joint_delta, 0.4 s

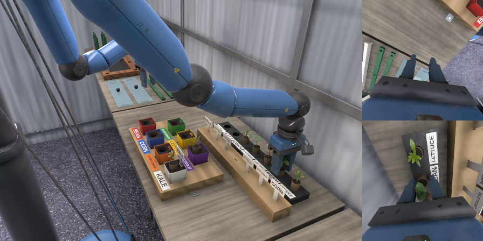R joints 15 32 47 0 -79 -95, 587 -354 897, 0 -1 -100, -99 17 0, 37. L joints 10 5 105 0 -110 90, 454 282 1001, 0 0 -100, -98 -17 0, 35. Torso joints 845. Base. Camera -31 -737 1457, 47 73 -50, 84 -55 -1

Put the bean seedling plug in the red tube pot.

R500501497500502500494 B500500500
